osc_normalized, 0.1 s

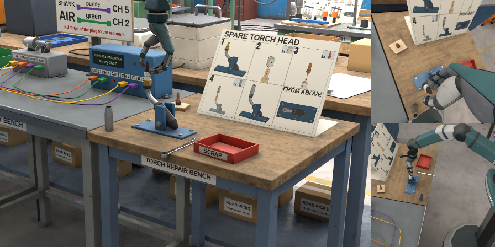R 609 -234 197, -15 59 -80, 19 -77 -60, 25, tips 15 27 124, 24 67 125, 7 66 125. Base. Camera -988 -1070 582, 87 39 -30, 41 -91 1

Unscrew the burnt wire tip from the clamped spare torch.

[-0.003, 0.000, 0.000, -0.002, 0.001, -0.335, 0.48, 0.000, 0.000, 0.000, 0.000, 0.000, 0.000, 0.000, 0.000, 0.000, 0.000, 0.000, 0.000]
